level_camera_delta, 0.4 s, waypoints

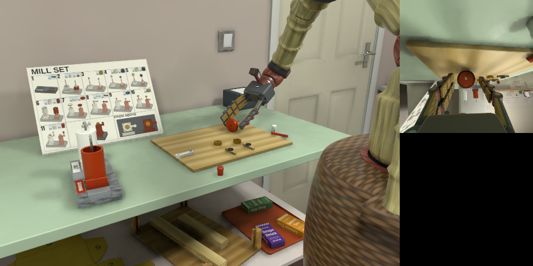R 114 347 1104, -63 55 -55, 66 0 -76, 67. Camera 1253, -1 33 94, 100 2 0

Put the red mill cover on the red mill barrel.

R495494496535499460500
